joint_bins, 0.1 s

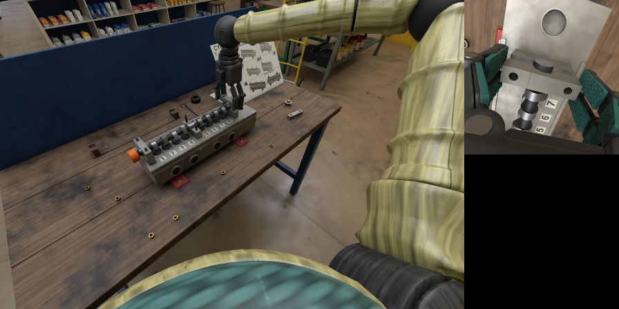R joints 129 46 50 101 -66 -76 -67, 751 -277 161, 1 0 -100, -94 -34 -1, 85. Torso joints 583. Base. Camera 124 -31 571, 63 -26 -73, -38 -92 0

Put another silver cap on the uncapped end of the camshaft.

127 128 128 128 128 129 128 179 128 128 128 128
